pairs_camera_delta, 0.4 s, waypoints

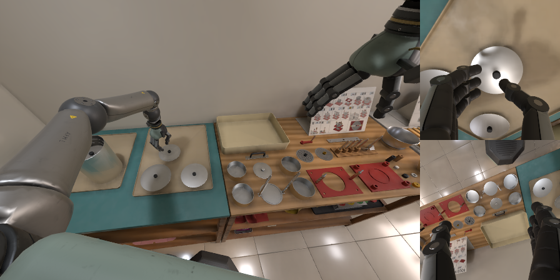R 311 -73 345, 0 67 74, -98 -13 13, 126, tips 0 -75 145, 23 74 147, 0 74 147, -23 74 147. L -275 28 878, 0 68 73, 69 -53 49, 29, tips 0 24 145, 23 -22 146, 0 -23 147, -23 -22 146. Base. Camera 755, 0 -67 -74

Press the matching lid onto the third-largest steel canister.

R: position x=+1 y=+1 z=-1 rotation rx=+0.0 ry=+0.0 rz=+0.0 thumb thumb_x=+0 thumb_y=+0 thumb_z=+0 index index_x=+0 index_y=+0 index_z=+0 middle middle_x=+0 middle_y=+0 middle_z=+0 ring ring_x=+0 ring_y=+0 ring_z=+0 | L: position x=+20 y=+5 z=+15 rotation rx=+0.2 ry=+0.1 rz=+0.1 grip=+1 thumb thumb_x=+0 thumb_y=+0 thumb_z=+0 index index_x=+0 index_y=+0 index_z=+0 middle middle_x=+0 middle_y=+0 middle_z=+0 ring ring_x=+0 ring_y=+0 ring_z=+0 | base forward=+0 left=+0 turn_left=+0.0
